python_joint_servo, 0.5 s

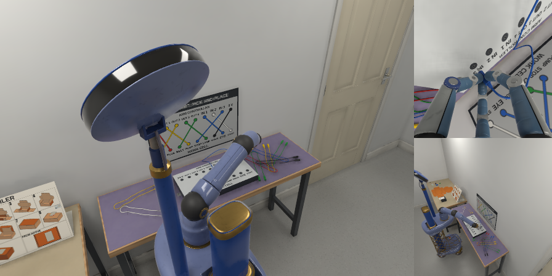R joints 80 65 25 66 22 51 -100, 442 -502 93, 61 18 -77, 74 22 63, 7, tips 0 -8 145, 12 5 146, -11 5 146. Torso joints 592. Base. Camera -584 340 1157, 69 -45 -57, -58 -81 -6
arm.servo_j([1.402, 1.129, 0.437, 1.150, 0.382, 0.882, -1.741])
arm.gripper.move(0.007)
arm.move_thumb(0.000, -0.008, 0.145)
arm.move_index(0.012, 0.005, 0.146)
arm.move_middle(-0.011, 0.005, 0.146)
torso.move(0.592)
base.move(0.000, 0.000, 0.000)

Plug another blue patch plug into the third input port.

arm.servo_j([1.402, 1.148, 0.434, 1.134, 0.380, 0.883, -1.746])
arm.gripper.move(0.000)
arm.move_thumb(0.000, -0.008, 0.144)
arm.move_index(0.005, 0.004, 0.142)
arm.move_middle(-0.004, 0.004, 0.142)
